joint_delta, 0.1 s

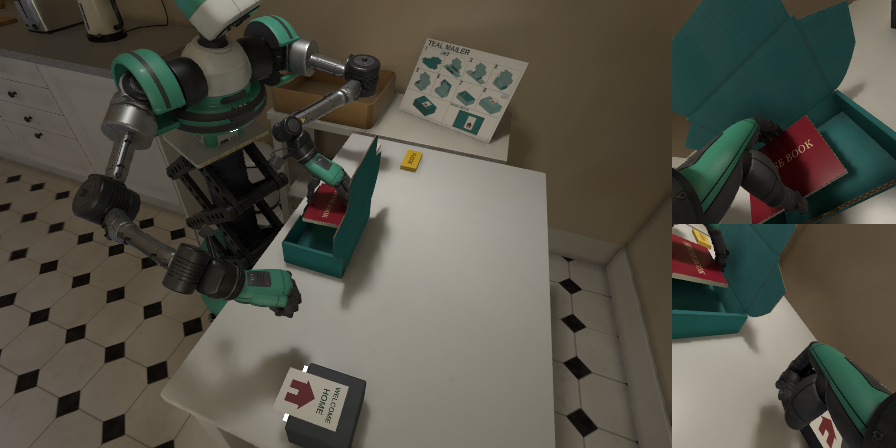R joints 62 49 -34 69 95 -72 -53, 631 -317 871, 10 14 -99, 57 80 17, 0, tips 21 44 80, 17 48 124, 6 43 74, -10 40 66, -22 39 60. L joints 96 19 -94 110 47 -101 109, 484 -13 858, 4 2 -100, -94 -35 -4, 96, tips 15 10 123, 20 -106 123, 4 -105 125, -12 -105 122, -28 -106 101. Torso joints 188. Base. Camera 967 -558 1476, -47 55 -69, 76 65 1

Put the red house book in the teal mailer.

R500500500499500500499500t501501501i499500501m500500500r500500500l500500500 L493483496474492510497490t498485502i500507502m500512501r501504501 B500500500
